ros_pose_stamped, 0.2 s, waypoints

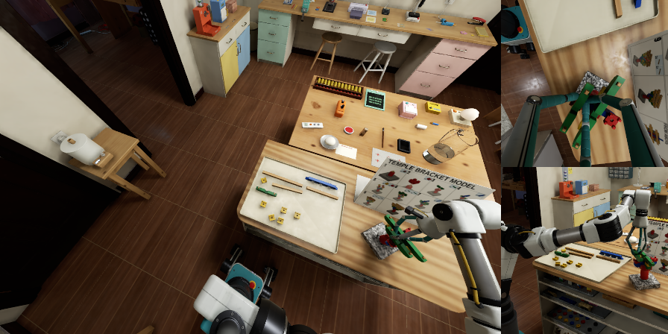R 597 -458 175, -9 1 -100, 79 -61 -8, 10, tips 0 -19 199, 6 6 197, -4 5 198. Base. Camera 219 23 933, 41 25 -88, 50 -87 -1
pose: {position: {x: 0.5970, y: -0.4579, z: 0.1752}, orientation: {x: -0.896, y: -0.442, z: 0.037, w: 0.025}}
gripper: {position: 0.0098}
thumb: {thumb_x: 0.0000, thumb_y: -0.0189, thumb_z: 0.1989}
index: {index_x: 0.0059, index_y: 0.0055, index_z: 0.1972}
middle: {middle_x: -0.0042, middle_y: 0.0055, middle_z: 0.1979}
base: {forward: 0.0000, left: 0.0000, turn_left: 0.000}

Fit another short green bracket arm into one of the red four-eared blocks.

pose: {position: {x: 0.5965, y: -0.4568, z: 0.1720}, orientation: {x: -0.896, y: -0.442, z: 0.044, w: 0.021}}
gripper: {position: 0.0000}
thumb: {thumb_x: 0.0000, thumb_y: -0.0095, thumb_z: 0.1968}
index: {index_x: 0.0006, index_y: 0.0004, index_z: 0.1945}
middle: {middle_x: 0.0024, middle_y: -0.0016, middle_z: 0.1948}
base: {forward: 0.0000, left: 0.0001, turn_left: 0.000}
